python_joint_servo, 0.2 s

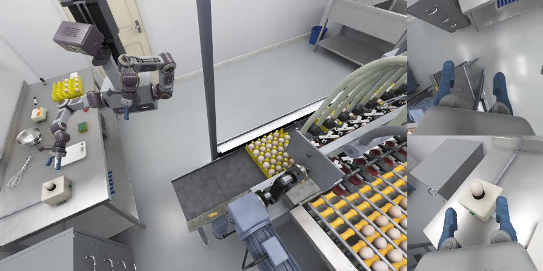R joints 127 114 51 123 34 43 100, 378 -496 1037, 76 -39 -52, -46 -89 0, 72. L joints 160 21 68 84 77 -62 56, 341 90 1338, 18 -31 -93, -95 21 -25, 72. Torso joints 548. Base. Camera 1025 426 1937, -62 0 -78, 11 99 -8
right.servo_j([2.208, 1.987, 0.898, 2.144, 0.585, 0.743, 1.745])
right.gripper.move(0.072)
left.servo_j([2.787, 0.362, 1.186, 1.473, 1.351, -1.089, 0.973])
left.gripper.move(0.072)
torso.move(0.548)
base.move(0.000, 0.000, 0.000)

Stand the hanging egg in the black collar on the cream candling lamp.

right.servo_j([2.214, 1.979, 0.926, 2.148, 0.666, 0.743, 1.805])
left.servo_j([2.787, 0.361, 1.185, 1.473, 1.352, -1.089, 0.972])
